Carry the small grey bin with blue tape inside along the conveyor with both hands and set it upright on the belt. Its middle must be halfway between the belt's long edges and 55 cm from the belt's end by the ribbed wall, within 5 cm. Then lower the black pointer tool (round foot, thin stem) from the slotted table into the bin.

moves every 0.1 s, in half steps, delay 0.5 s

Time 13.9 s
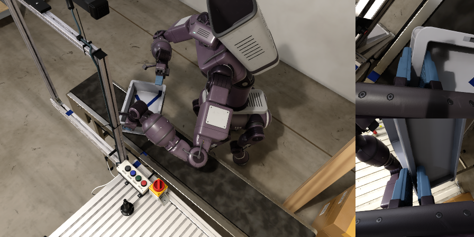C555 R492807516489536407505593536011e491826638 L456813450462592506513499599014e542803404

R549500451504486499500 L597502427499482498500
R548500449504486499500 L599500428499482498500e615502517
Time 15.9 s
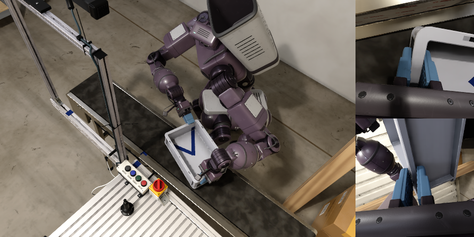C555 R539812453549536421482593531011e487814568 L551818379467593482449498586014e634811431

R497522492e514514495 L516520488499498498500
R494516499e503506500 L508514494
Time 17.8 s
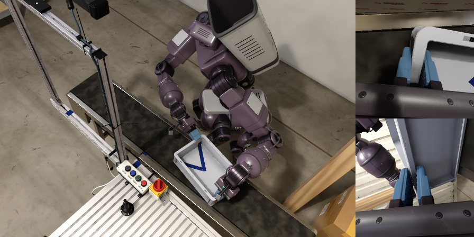C555 R546820439558532425481595526011e499819557 L566826366469593478439499579014e637812436

hold
R500498500503500500500
R500500500504500502530
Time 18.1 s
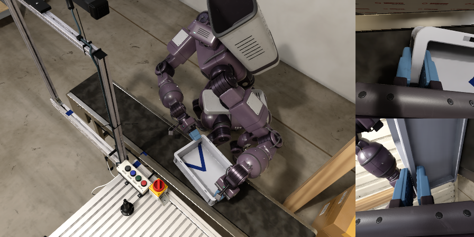C555 R546820439558532425481595525010e499819557 L566826366469593478439499579014e637812436

hold
R498502501501500502500
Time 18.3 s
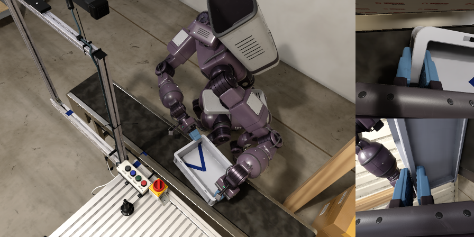C555 R546820439558530425482595524010e499820557 L566826366469593478439499579014e637812436

hold
R500500500
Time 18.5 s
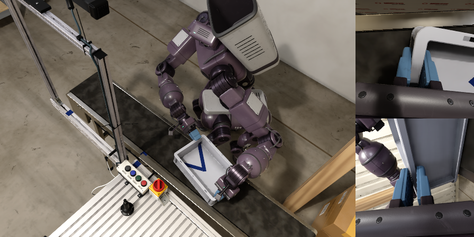C555 R546820439558530425482595524010e499820557 L566826366469593478439499579014e637812436

hold
hold
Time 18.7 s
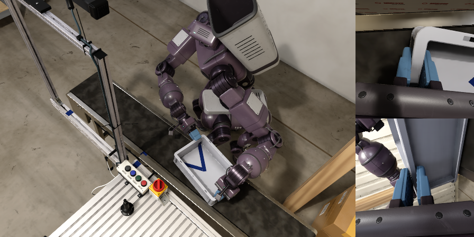C555 R546820439558531425482595525019e499820557 L566826366469592478439499580014e637813436

hold
R489498512
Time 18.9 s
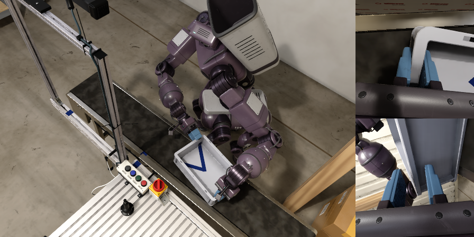C555 R546820439558531425481595525040e499820557 L566826366469592478439499580014e637813436

R475494527
R458486544 L502500496
R450476557500502500500 L507500493499498498500
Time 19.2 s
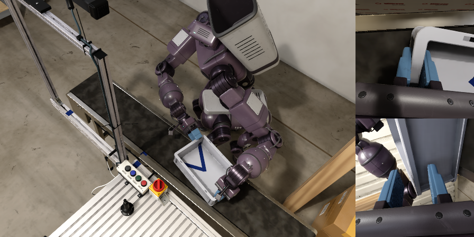C555 R546820439558531425481595525040e499820557 L566826366469592478439499580014e637813436

R437470571500508500500 L518502487499492498500
R429468577500514500500 L528502485499484498500
R424466580500516500500 L541502481499476498500
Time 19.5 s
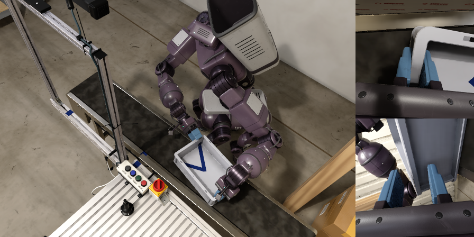C555 R545819441558532425481595525040e497820560 L566826366469592478439499580014e637813436

R426466579500516500500 L545502481499472498500
R431468573500514500500e463488583 L542502483499476498500
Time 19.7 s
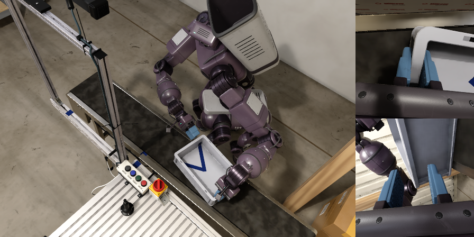C555 R542818444558532425481595525040e496820562 L566826366469592478439499580014e637813436

R439472563500512500500 L530502486500482497500
R453480545 L518502490500490497500
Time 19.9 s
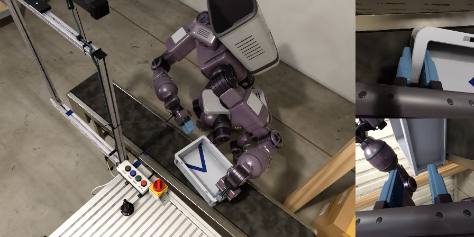C555 R534815453555532423482595526040e489820573 L569826365470592477437499578014e638812437

R470488531499504498500 L509504491500494497540
R486494515 L504504495500496497540
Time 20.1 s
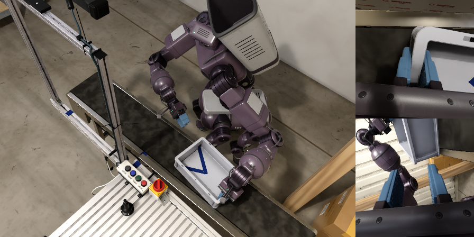C555 R526811461550532420483595527040e484819582 L573826363472592474431499572014e639812438

R496498505500500500500 L502504496500498497540
L500504497500498497540
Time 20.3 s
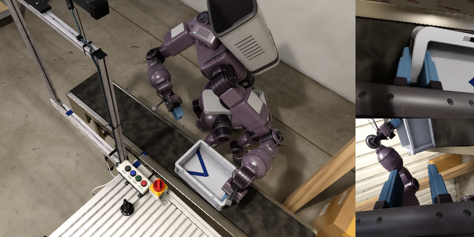C555 R519808468546532417485595528040e481818590 L577826361474592472426499567014e639812439

L500500500499498498539
hold
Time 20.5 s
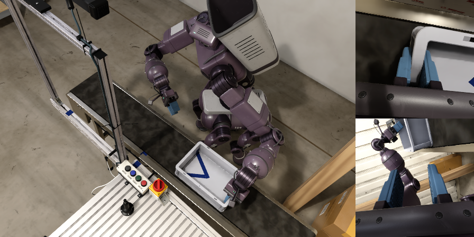C555 R515806473544532416485595528040e480817594 L578826361475592472424499565014e640812439

L500500500
hold
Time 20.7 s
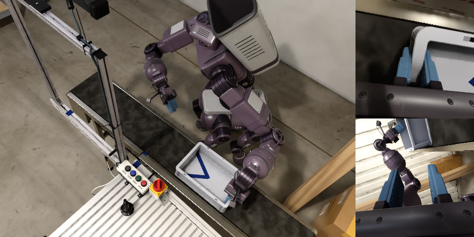C555 R514806474544531416486595528040e480817594 L578826360475592472423499564019e640812439

hold
hold
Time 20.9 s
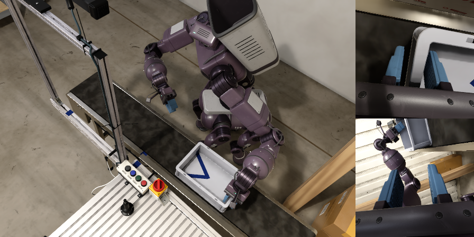C555 R514806474544532416486595528040e480817594 L578827360476593472423499564048e640811439

L499492498500502500504
L499482498e498496494
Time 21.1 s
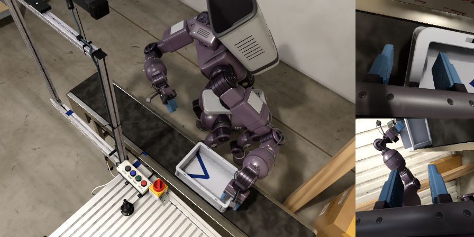C555 R514806474544532416486595528040e480817594 L578827360476593471423500564066e640811439

L498464497500500500500e498488487
L495446496e496478476
L485420493e496460463
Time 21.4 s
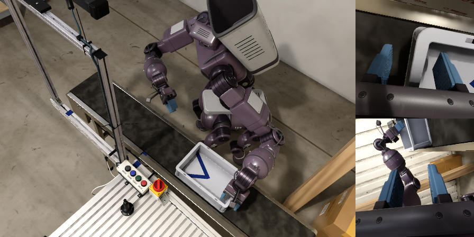C555 R514806474544532416486595528040e480817594 L578827360476593471423500564066e640811439

L471406494e489450454
L443412496e475450440
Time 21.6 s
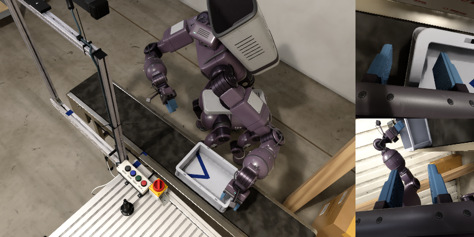C555 R514806474544532416486595528040e480817594 L578825360476593471423500564066e639811438

L416430498e470442436
L394450502e464440435
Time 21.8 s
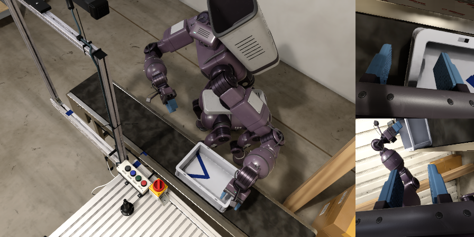C555 R514806474544532416486595528040e480817594 L578820359476593471423500564070e639809436

L387464503
L386472505
